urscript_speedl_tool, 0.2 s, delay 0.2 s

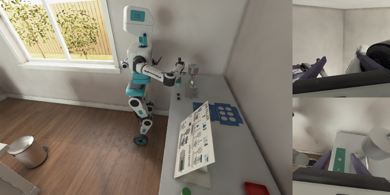R 317 668 1286, 16 71 69, 97 0 -22, 80. L 79 495 1458, 39 -77 -51, -76 -58 30, 128. Base. Camera 823, -3 60 80, 100 6 0

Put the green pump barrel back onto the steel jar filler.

speedl(in_tool([-0.002, -0.001, 0.027, 0.00, 0.00, 0.00]), a=5) # right
rq_move(95) # right
speedl(in_tool([0.000, 0.000, 0.000, 0.00, 0.00, 0.00]), a=5) # left
rq_move(0) # left
set_base([0.000, 0.000, 0.00])
